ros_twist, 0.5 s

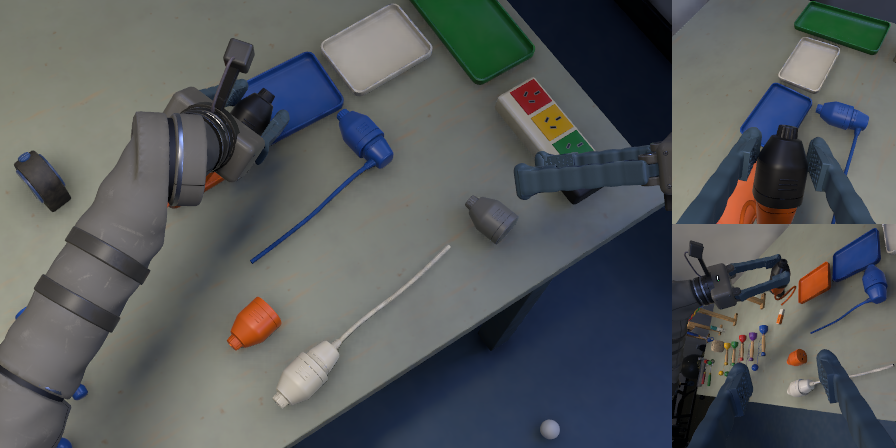R 506 -44 294, 28 83 -48, 43 -55 -71, 62. L 691 222 191, 57 -37 -74, -71 -68 -20, 43. Camera 164 247 1118, 37 -9 -93, -19 -98 2

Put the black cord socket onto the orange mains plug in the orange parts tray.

right_twist: {linear: {x: 0.000, y: 0.000, z: 0.000}, angular: {x: 0.00, y: 0.00, z: 0.00}}
right_gripper: {position: 0.062}
left_twist: {linear: {x: 0.053, y: 0.068, z: -0.085}, angular: {x: 0.60, y: -0.22, z: -0.31}}
left_gripper: {position: 0.033}
